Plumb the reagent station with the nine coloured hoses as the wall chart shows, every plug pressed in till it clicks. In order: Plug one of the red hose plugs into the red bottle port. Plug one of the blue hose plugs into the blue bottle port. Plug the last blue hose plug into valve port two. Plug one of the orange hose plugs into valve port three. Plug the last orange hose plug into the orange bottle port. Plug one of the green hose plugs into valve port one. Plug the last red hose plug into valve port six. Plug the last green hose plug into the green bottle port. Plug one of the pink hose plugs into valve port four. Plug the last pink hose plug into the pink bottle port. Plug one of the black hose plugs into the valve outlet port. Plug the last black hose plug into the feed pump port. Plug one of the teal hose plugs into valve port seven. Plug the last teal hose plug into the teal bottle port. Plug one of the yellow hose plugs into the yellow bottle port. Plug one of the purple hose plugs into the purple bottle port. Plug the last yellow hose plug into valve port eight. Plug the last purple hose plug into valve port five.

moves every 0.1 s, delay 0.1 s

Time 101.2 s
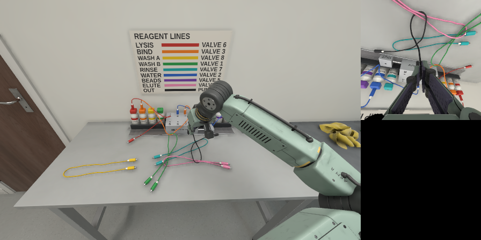C536 R516593365485586548404499473003e586570277 E506536

R528502493495534500500e497473493
R529502494495535500500e496475496
R528502494495533500500e495478499
R528504495495532500500e494480501
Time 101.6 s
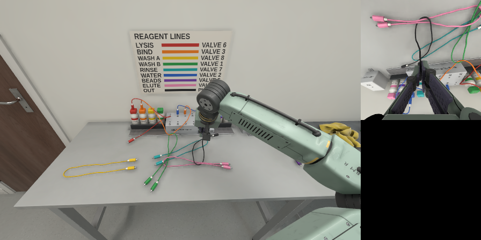C536 R528594362508589544402498521003e585561273 E506536

R529505497495530501500e495485501
R530508499495528502500e497491501
R531511502496526503500
R531512504496524503500
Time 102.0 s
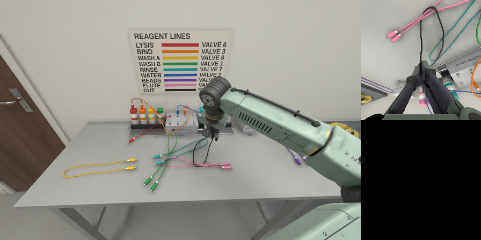C536 R540596361522593531420499559003e584555273 E506536

R531513504496522503500
R531513504497522503500
R527514503497520503500e499501503
R520515502496517503500
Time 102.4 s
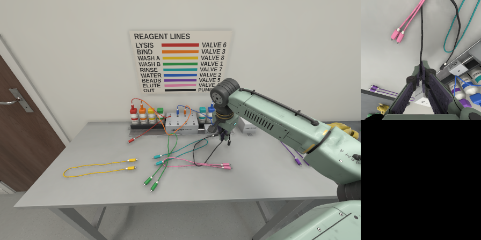C536 R553602362525595519443499582003e584556274 E506536

R510517500496511505500
R502519498497505506500
R496520496497502507500
R493520495496500507500
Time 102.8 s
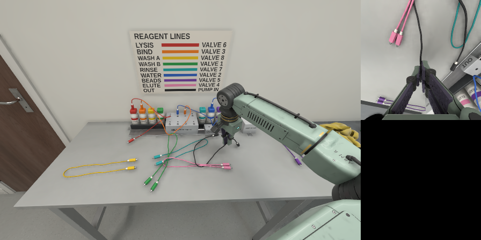C536 R556609362520597511455500589003e584559276 E506536

R491519495496500507500
R491517495497500506500
R490516494497500506500
R490515494497500506500e501509501
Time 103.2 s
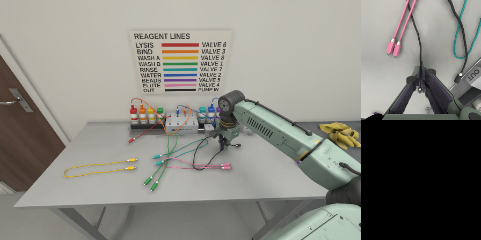C536 R553617360511599506455500589003e586565276 E506536

R491513495497500505500
R493510496498500504500
R495506498
R498503499500500501519
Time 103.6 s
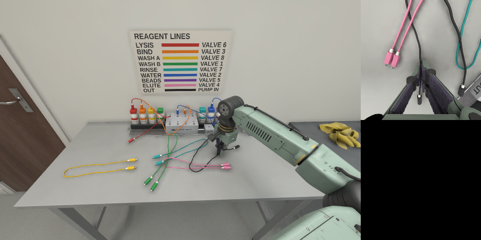C536 R549622358504600502455500589003e586569276 E506536

hold
hold
hold
hold
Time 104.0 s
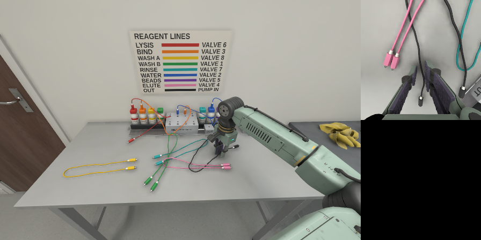C536 R549622358504600502455500589021e586570276 E506536

hold
R500499500
R500498500
R500495500
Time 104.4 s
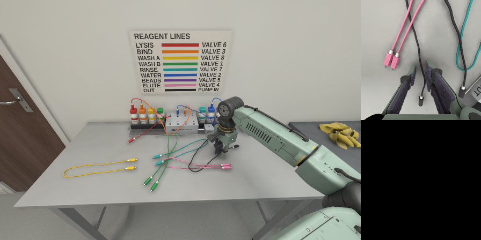C536 R549622358504600502455500589022e586570276 E506536

R500487501
R500478502500500500523
R500471506
R500469508e493482509
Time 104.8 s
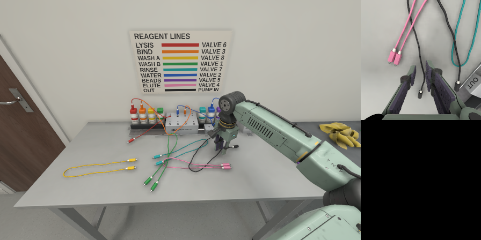C536 R549615358504600502455500589024e586568276 E506536

R499470510e492481510
R499473509e492484511
R500481507
R501491504
